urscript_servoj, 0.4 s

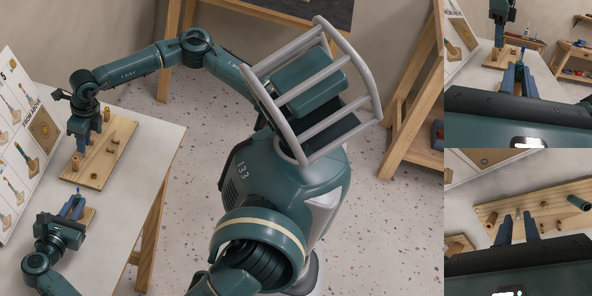R joints 96 25 -110 71 -78 76 -137, 562 -156 939, -1 0 -100, 1 -100 0, 22. L joints 34 31 -42 77 134 -63 88, 489 45 950, 1 -100 0, -100 -1 0, 14. Torso joints 419. Base. Camera 112 881 2048, 6 -73 -68, -95 -24 18
servoj([1.6807, 0.4327, -1.9248, 1.2375, -1.3695, 1.3227, -2.3891]) # right
rq_move(205) # right
servoj([0.5859, 0.5346, -0.7325, 1.3512, 2.3440, -1.0963, 1.5342]) # left
rq_move(223) # left
set_torso([0.419])
set_base([0.000, 0.000, 0.0000])

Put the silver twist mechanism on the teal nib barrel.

servoj([1.6447, 0.4228, -1.9329, 1.2208, -1.3876, 1.2917, -2.3907]) # right
rq_move(255) # left
